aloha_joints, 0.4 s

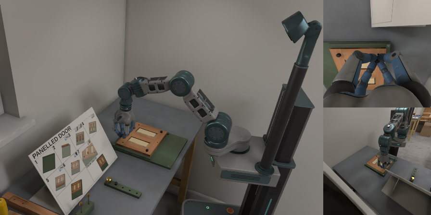R joints -42 57 41 78 -2 59 50, 643 -6 893, 3 1 -100, 45 -89 1, 8, tips 0 -13 156, 14 0 157, 0 14 157, -14 0 157. Torso joints 578. Base. Camera 418 1279 1850, 3 -86 -51, -99 -9 10
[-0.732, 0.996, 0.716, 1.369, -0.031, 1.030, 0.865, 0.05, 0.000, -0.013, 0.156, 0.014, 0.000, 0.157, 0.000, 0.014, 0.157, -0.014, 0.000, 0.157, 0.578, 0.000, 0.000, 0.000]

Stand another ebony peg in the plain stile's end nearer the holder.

[-0.694, 0.960, 0.767, 1.336, 0.001, 1.037, 0.834, 0.00, 0.000, -0.003, 0.151, -0.003, 0.000, 0.147, 0.000, -0.004, 0.147, 0.004, 0.000, 0.147, 0.578, 0.000, 0.000, 0.000]
